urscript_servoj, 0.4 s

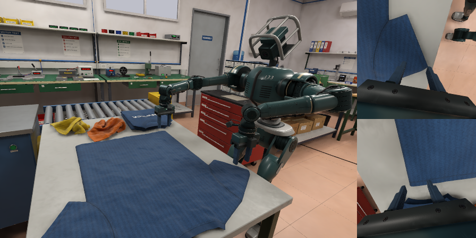R joints 81 21 -82 47 -100 89 -69, 620 -214 855, -1 -2 -100, 100 7 -1, 53. L joints 98 49 -111 90 -84 75 -54, 504 280 861, 0 0 -100, -100 6 0, 53. Torso joints 345. Base. Camera 1115 756 1274, -49 -81 -33, -86 50 6
servoj([1.4150, 0.3689, -1.4287, 0.8209, -1.7453, 1.5496, -1.1968]) # right
rq_move(132) # right
servoj([1.7127, 0.8509, -1.9383, 1.5710, -1.4712, 1.3118, -0.9464]) # left
rq_move(133) # left
set_torso([0.345])
set_base([0.000, 0.000, 0.0000])

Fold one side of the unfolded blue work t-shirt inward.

servoj([1.4167, 0.3146, -1.4285, 0.7058, -1.7497, 1.5340, -1.1912]) # right
rq_move(139) # right
servoj([1.7171, 0.8465, -1.9652, 1.5578, -1.4692, 1.2887, -0.8951]) # left
rq_move(140) # left
set_torso([0.346])
set_base([0.000, 0.000, -0.0001])
